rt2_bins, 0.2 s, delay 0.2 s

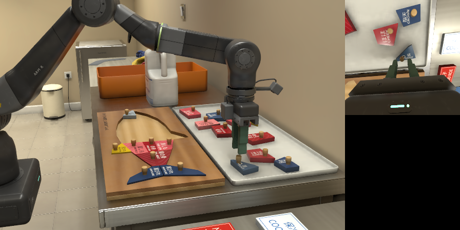R 705 -218 63, 0 0 -100, 0 -100 0, 27. Base. Camera 372 -1033 417, 19 94 -30, 98 -20 -2

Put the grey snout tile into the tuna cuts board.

0 128 129 118 128 128 128 191 128 128 128
